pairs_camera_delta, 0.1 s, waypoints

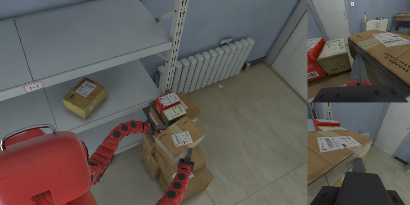R 210 274 1427, 31 -53 79, 95 25 -21, 0. L 87 151 1501, 91 4 40, 21 80 -56, 0. Camera 2189, 7 -58 -81

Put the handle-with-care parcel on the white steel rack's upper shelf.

R: position x=-9 y=-32 z=-28 rotation rx=+0.7 ry=-1.4 rz=-1.3 grip=+1 | L: position x=+11 y=-15 z=-35 rotation rx=-0.5 ry=+1.5 rz=+1.1
